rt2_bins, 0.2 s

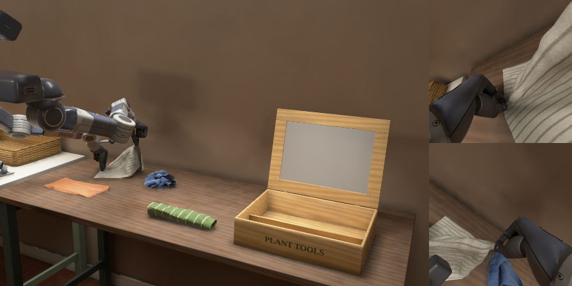R 719 -105 986, 9 0 -100, 100 0 9, 0, tips 15 40 125, 17 51 125, 6 45 63, -10 43 56, -22 41 51. L 685 85 836, 0 0 -100, -94 -34 0, 0, tips 14 -36 125, 17 -50 125, 7 -44 64, -9 -41 58, -21 -41 52. Base. Camera -971 -1387 1538, 86 44 -25, 46 -89 2

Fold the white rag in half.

0 128 128 128 128 128 128 255 128 128 128 128 128 128 128 128 128 128 128 128 128 128 128 128 128 128 128 128 128 255 128 128 128 128 128 128 128 127 128 128 126 126 128 127 127 128 128 128
